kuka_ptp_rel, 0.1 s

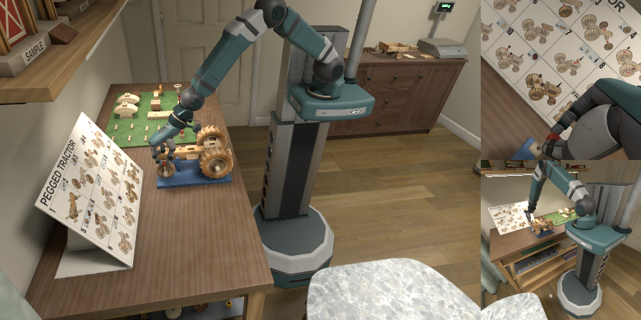R joints 76 48 92 1 7, 239 -628 950, 8 -1 -100, 15 -99 2, 2, tips 16 34 124, 16 58 126, 7 45 63. Torso joints 719. Base. Camera 1072 -549 1560, -78 18 -59, 19 98 4

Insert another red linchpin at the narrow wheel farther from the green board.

PTP_REL {A1 0.00, A2 0.42, A3 -0.15, A4 -0.27, A5 0.00}
GRIP(0.0)
